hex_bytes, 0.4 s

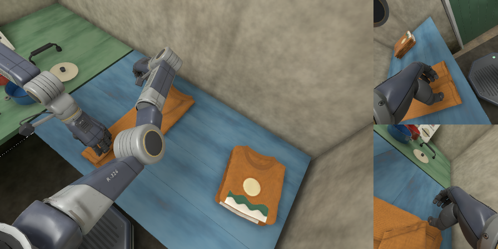R -105 653 608, -1 99 14, -75 -10 66, 38, tips 15 20 124, 21 73 125, 4 74 125, -13 74 122, -28 76 109. L -242 660 307, -9 99 5, -87 -10 48, 39, tips 15 -20 125, 21 -74 125, 4 -74 125, -12 -74 122, -28 -76 109. Base. Camera 1531, 9 84 53, 99 -11 0

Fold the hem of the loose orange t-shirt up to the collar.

7FD7FB7FE8008008009A080080080080080080080080080080080080080080080072B88280E80080080097B80080080080080080080080080080080080080080080074376F800
